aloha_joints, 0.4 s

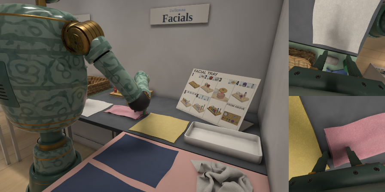R joints 24 33 -29 101 83 -122 -104, 419 -248 29, 1 7 -100, 3 100 7, 54. L joints 65 56 -76 127 105 -111 16, 357 230 144, 0 1 -100, -100 -2 -1, 54. Torso joints 375. Base. Camera -417 -748 448, 83 47 -31, 49 -87 1
[1.130, 0.984, -1.331, 2.221, 1.832, -1.933, 0.279, 0.49, 0.417, 0.567, -0.513, 1.771, 1.447, -2.125, -1.817, 0.49, 0.375, 0.000, 0.000, 0.000]

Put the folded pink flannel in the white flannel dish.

[1.130, 0.984, -1.331, 2.221, 1.832, -1.933, 0.279, 0.49, 0.404, 0.558, -0.511, 1.745, 1.417, -2.087, -1.857, 0.49, 0.375, 0.000, 0.000, 0.000]
